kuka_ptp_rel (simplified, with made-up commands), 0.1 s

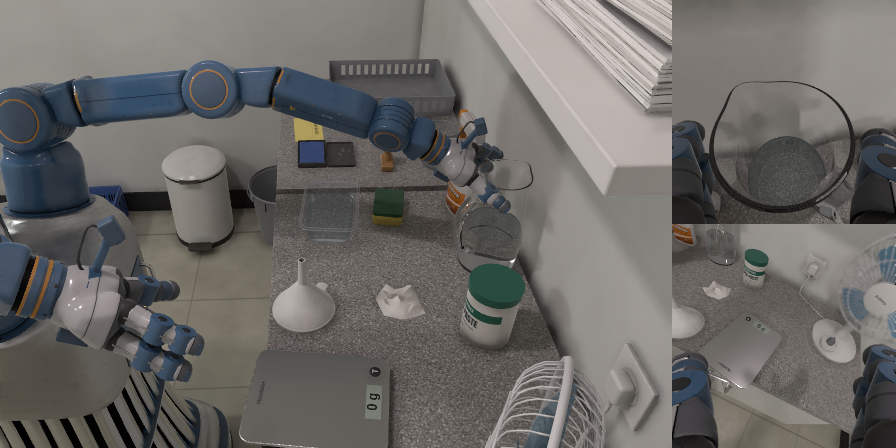R joints 30 -20 -8 141 74 27 -47, 365 -335 313, 83 14 -53, 32 -91 27, 115, tips 0 -72 116, 15 70 117, -15 70 117. L joints -5 76 8 31 128 -17 -63, 851 77 197, 87 -10 -48, -12 -99 0, 115, tips 0 72 116, 15 -71 117, -15 -71 117. Torso joints 176. Camera 523 -755 782, 4 77 -63, 100 -5 0

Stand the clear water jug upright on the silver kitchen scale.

L: PTP_REL {A1 0.09, A2 0.54, A3 0.59, A4 -0.93, A5 0.22, A6 -0.34, A7 -0.85}
